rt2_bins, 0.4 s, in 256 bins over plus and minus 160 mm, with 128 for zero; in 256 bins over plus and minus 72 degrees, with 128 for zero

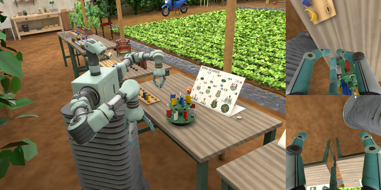R 368 -290 278, 1 0 -100, -1 100 0, 142, tips 0 -82 147, 71 41 147, -71 41 147. L 284 478 199, 0 -1 -100, 58 82 -1, 20, tips 0 18 147, 16 -9 147, -15 -9 146. Base. Camera 762 -1210 942, -32 85 -42, 95 31 -9

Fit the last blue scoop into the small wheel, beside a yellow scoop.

0 128 128 128 128 128 128 0 128 128 128 128 128 128 128 128 128 84 158 112 129 128 100 219 128 128 128 128 128 128 128 128 128 128 128 128
